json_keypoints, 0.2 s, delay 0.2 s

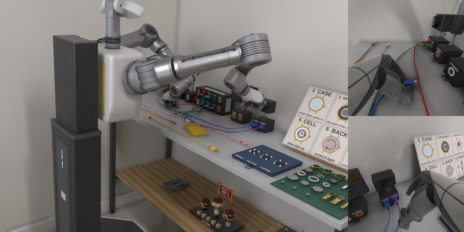R 646 -280 146, 40 42 -81, 72 -70 0, 22, tips 15 24 122, 17 77 124, 7 47 80, -11 44 71. L 628 275 4, 55 16 -82, 28 -96 0, 0, tips 18 -39 122, 19 -62 124, 7 -47 76, -11 -43 68. Base. Camera -718 -1358 655, 60 73 -32, 78 -62 6
{"right": {"points": [597.4, -329.7, 243.4, 630.9, -264.8, 145.8, 661.1, -294.3, 145.7], "thumb": [15.3, 23.8, 122.1], "index": [17.0, 77.2, 123.6], "middle": [7.1, 47.2, 80.0], "ring": [-10.8, 43.7, 71.1]}, "left": {"points": [561.9, 255.6, 101.9, 631.1, 265.1, 3.8, 625.5, 284.3, 3.7], "thumb": [17.8, -39.2, 122.1], "index": [19.1, -61.8, 123.6], "middle": [7.0, -46.9, 76.0], "ring": [-10.6, -43.4, 67.6]}, "base": [0.0, 0.0, 0.000]}

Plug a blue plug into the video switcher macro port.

{"right": {"points": [597.4, -329.9, 243.4, 631.0, -265.1, 145.9, 660.9, -294.3, 145.7], "thumb": [15.4, 23.7, 122.1], "middle": [7.1, 46.9, 79.5], "ring": [-10.8, 43.8, 71.2]}, "left": {"points": [561.6, 256.3, 121.0, 630.8, 265.8, 22.9, 625.2, 285.0, 22.8], "thumb": [18.8, -44.2, 120.3], "index": [20.0, -56.8, 121.3], "middle": [7.1, -46.9, 72.0], "ring": [-10.6, -43.9, 63.5]}, "base": [0.0, 0.1, 0.000]}
